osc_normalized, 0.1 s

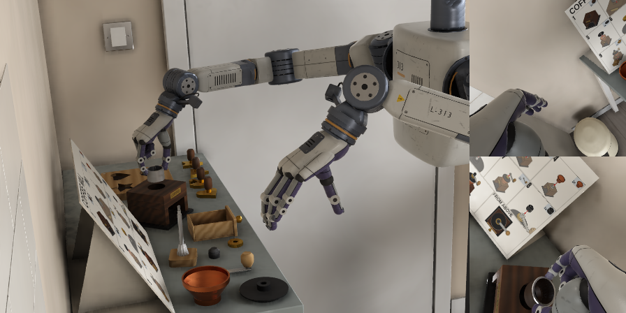R 662 -339 136, -1 0 -100, 94 34 -1, 24, tips 15 19 124, 15 72 125, 6 45 63, -10 42 56, -22 41 51. L 501 381 271, 0 0 -100, -100 0 0, 96, tips 15 12 123, 21 -106 124, 4 -106 125, -13 -107 122, -28 -104 102. Camera 842 1465 747, -20 -93 -31, -97 23 -6

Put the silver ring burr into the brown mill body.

[0.000, 0.000, 0.000, 0.000, 0.000, 0.000, 0.81, 0.000, 0.000, 0.000, 0.000, 0.000, 0.000, 0.000, 0.000, 0.000, 0.000, 0.000, 0.000, 0.000, 0.000, 0.000, 0.000, 0.000, 0.000, 0.000, 0.000, 0.000, -1.00, 0.000, 0.000, 0.000, 0.000, 0.000, 0.000, 0.000, 0.000, 0.000, 0.000, 0.000, 0.000, 0.000, 0.000, 0.000]
